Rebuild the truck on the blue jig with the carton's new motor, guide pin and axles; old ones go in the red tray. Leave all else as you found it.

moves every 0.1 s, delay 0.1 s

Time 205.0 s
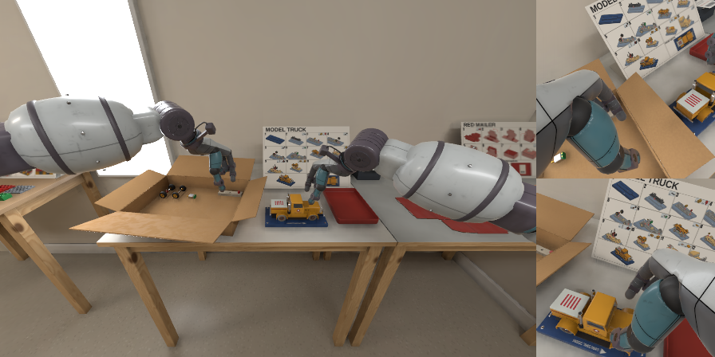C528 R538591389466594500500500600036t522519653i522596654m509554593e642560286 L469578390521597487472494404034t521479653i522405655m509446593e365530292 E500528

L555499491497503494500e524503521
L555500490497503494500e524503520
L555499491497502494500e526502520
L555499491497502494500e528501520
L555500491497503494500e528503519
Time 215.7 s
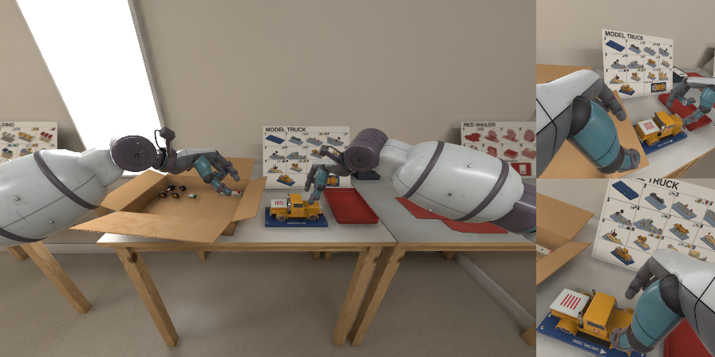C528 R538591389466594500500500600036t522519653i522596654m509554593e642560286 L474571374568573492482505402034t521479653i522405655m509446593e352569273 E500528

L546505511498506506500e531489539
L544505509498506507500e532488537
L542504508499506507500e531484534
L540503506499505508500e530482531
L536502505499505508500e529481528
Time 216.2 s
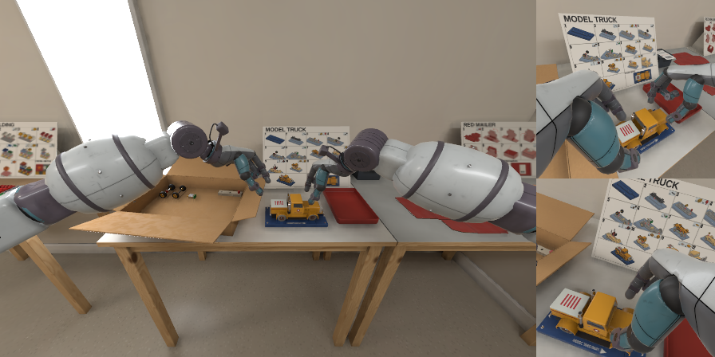C528 R538591389466594500500500600036t522519653i522596654m509554593e642560286 L497574379557580481470498404034t521479653i522405655m509446593e369563294 E500528

L533502503500504508500e527481524
L530502503501504507500e526481521
L527502502501503507500e524482518
L523502502500503507500e521484515
L520501501500502506500e519486513
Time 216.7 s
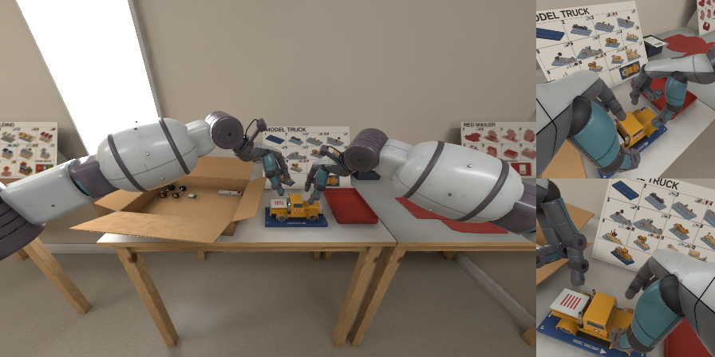C528 R538591389466594500500500600036t522519653i522596654m509554593e642560286 L513576380544587476464493407034t521479653i522405655m509446593e383554307 E500528

L516500501501502505500e516488510
L513500501501502504500e512489507
L509500501501501503500
L506500500
L503500500500500501500
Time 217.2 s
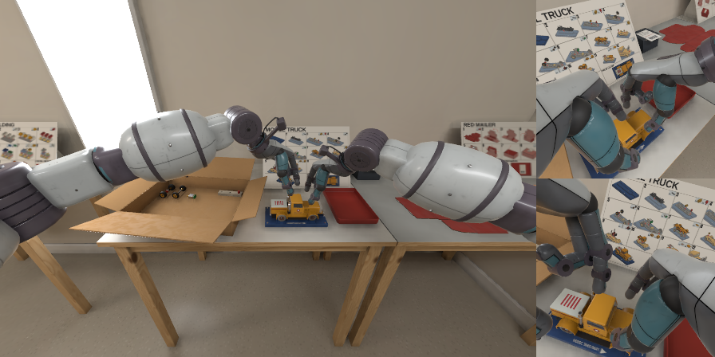C528 R538591389466594500500500600036t522519653i522596654m509554593e642560286 L520576381537590476462491408034t521479653i522405655m509446593e392547312 E500528

L501500500
hold
hold
R499506501 L501506501
R498513501 L502513503
R498520501 L504524505500500501500
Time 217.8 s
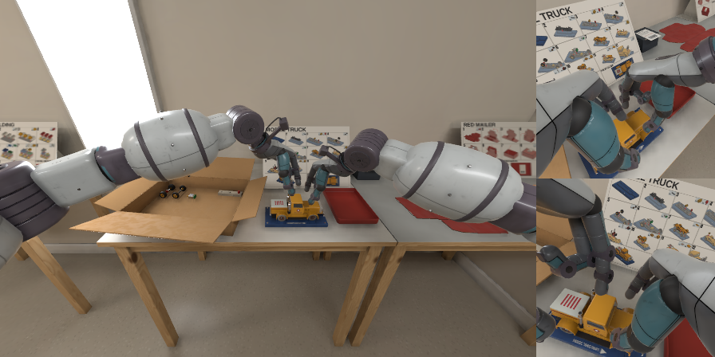C528 R538592389466594500500500600036t522519653i522596654m509554593e642561286 L521577381536590476462490408034t521479653i522405655m509446593e393547313 E500528

R498521502 L505529506e505511502
R499519501 L504526504e503509501
R500515500 L502519502
R500508499 L501512501501500500500
L500508500
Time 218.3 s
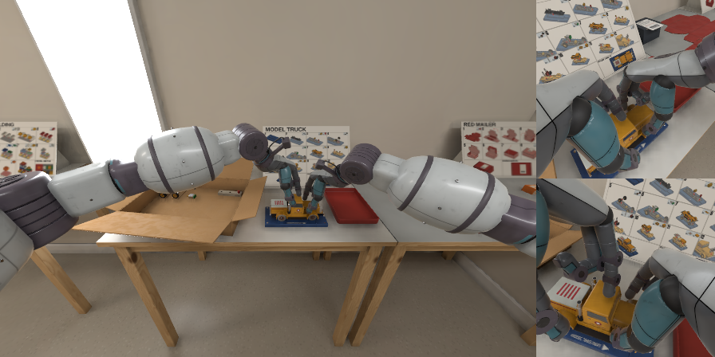C528 R537601389466594500500500600036t522519653i522596654m509554593e641565286 L522589383535590475462490408034t521479653i522405655m509446593e395553313 E500528

L500507499
hold
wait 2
Li499498500
R500501501
R500501502 L500506500i498498501
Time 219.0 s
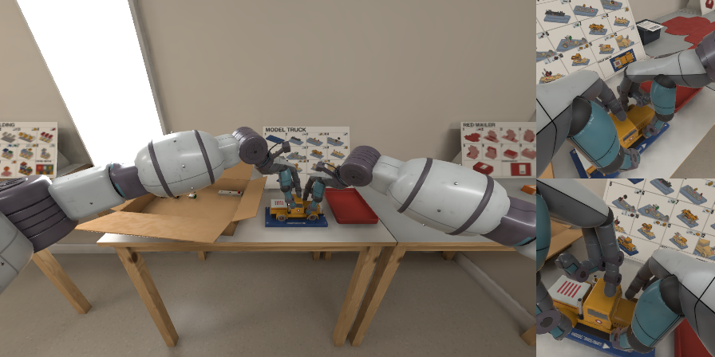C528 R537602389466594500500500600036t522519653i522596654m509554593e642565286 L522590384536591478462492408033t521479653i522406654m509446593e394554313 E500528

hold
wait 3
Rt500503500i500497500 Li499497500
Rt500505500i500496500
Ri500496500
Rt499504500i500496500 Li498496500
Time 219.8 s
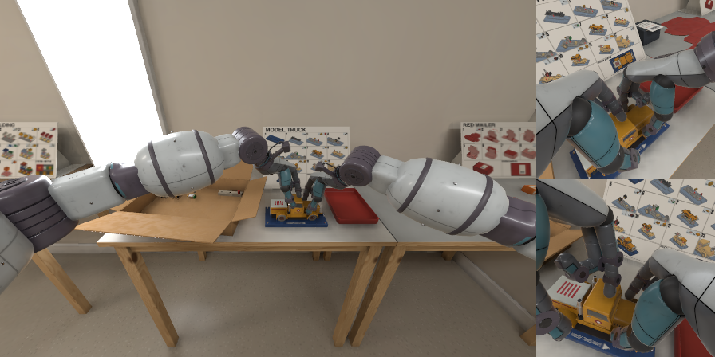C528 R537602390466594500500500600032t522521653i522594654m509554593e641565286 L522590384536591478462492408033t521479653i522406655m509446593e394554313 E500528

Rt500503500i501496500
Rt500503500
Rt500503500i500496500
Rt500504500i499501500
Li498496500
Ri500497500m500500499
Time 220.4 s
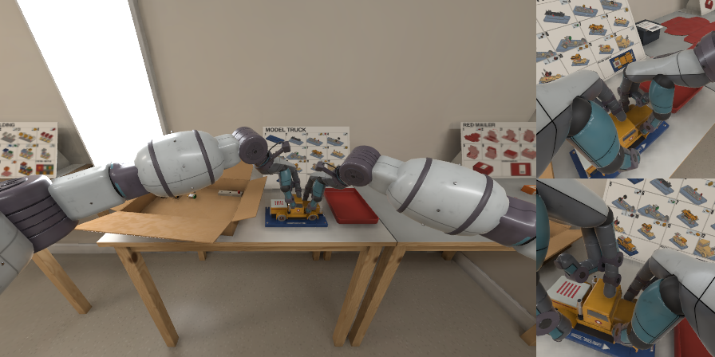C528 R537602390466594500500500600024t521528653i522590654m509554593e641565286 L522590384536591478462492408033t521479653i521405655m509446593e394554313 E500528

Rt501511498i502487498m500500497
Rt502519496i503479496m500499496
Rt502522494i503478494m500499496 Li499495500
Rt502524494i504477494m500500496
Rm500500496
Rm500500496
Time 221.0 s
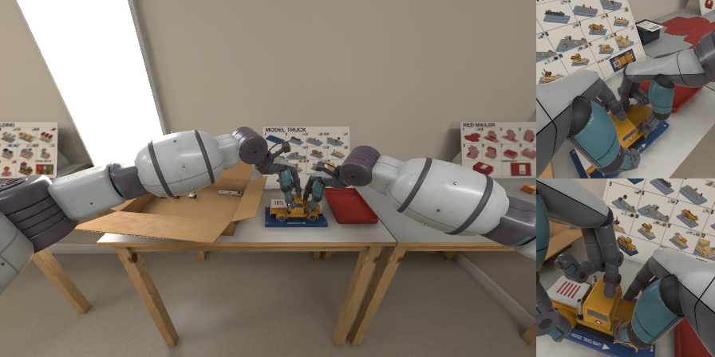C528 R537602390466594500500500600021t522529653i522587654m509553588e641565286 L522590384536591478462492408034t521479653i522405654m509446593e394554313 E500528

R500501501i503477494m500500496 Li498495501
R500499501
R500496501m500500496
R500491501
R500487501
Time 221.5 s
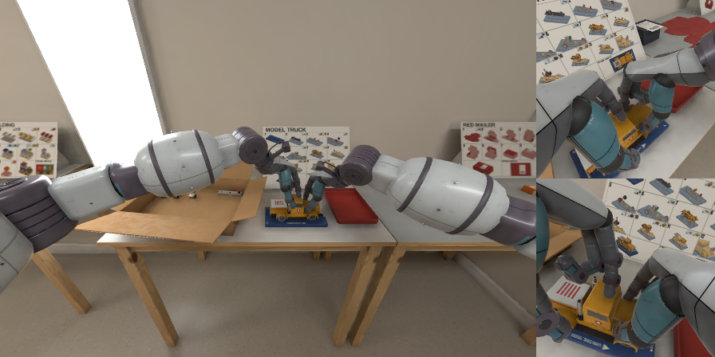C528 R537601390466594500500500600021t521529653i523587654m509554583e641565286 L522590384536591478462492408034t521479653i521405655m509446593e394554313 E500528

R501479501m500501498e501488502
R502469500e502483502
R508469494
R517479484m500501499
R527491475
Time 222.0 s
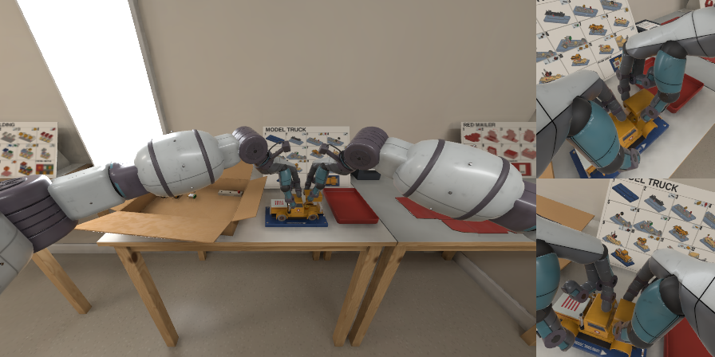C528 R538588388466594500500500600021t521529653i523587654m509555579e643559286 L522589384536591478462492408034t521479653i521405655m509446593e394554313 E500528

R535497468
R537502466
R534505468e528493458
R526514476
R515527487
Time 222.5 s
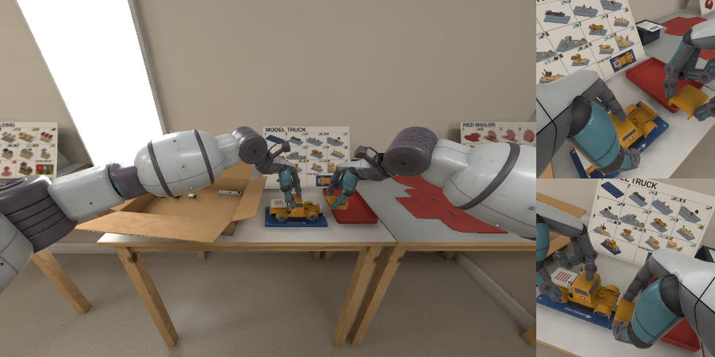C528 R555586372466594501500499600022t521529653i523587654m509556579e657557267 L522589384536591478462492408034t521479653i521405655m509446593e394554313 E500528

R506541495
R502549500 Li499495499
R501545501
R500534501e500509497
R500522501e500503499
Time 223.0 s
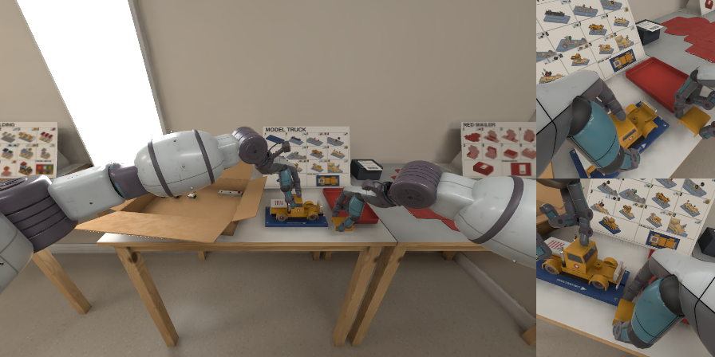C528 R559606368466594500500500600022t521529653i523587654m509556579e660562260 L522590384536591478462492408034t521479653i522405654m509446593e394554313 E500528

R500514501 Li498495501
R500509501
hold
hold
hold
